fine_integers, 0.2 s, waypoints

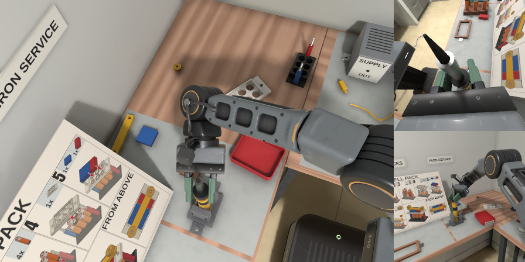R 573 12 174, -24 85 -47, 96 27 -1, 34. Camera 480 141 828, 21 -36 -91, -94 -34 -8
57342,1192,17445,-13096,-17157,-7772,3420

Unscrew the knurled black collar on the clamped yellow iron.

57416,1306,17450,-14161,-16485,-8437,4834
